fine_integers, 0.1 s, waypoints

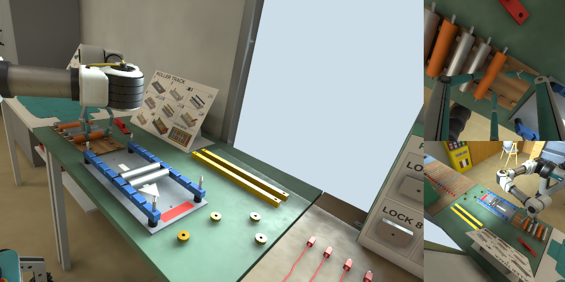R 446 60 42, 0 0 -100, 22 -98 0, 60, tips 0 -37 199, 32 18 200, -32 18 199. Base. Camera 210 -890 453, 62 68 -38, 77 -62 16
44644,6032,4209,-31210,-3465,-18,6041,0,-3666,19940,3171,1835,19965,-3170,1810,19930,0,0,0

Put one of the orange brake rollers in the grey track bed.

44664,6062,3221,-31212,-3462,-27,6063,0,-3645,19937,3155,1843,19970,-3150,1815,19934,1,23,1
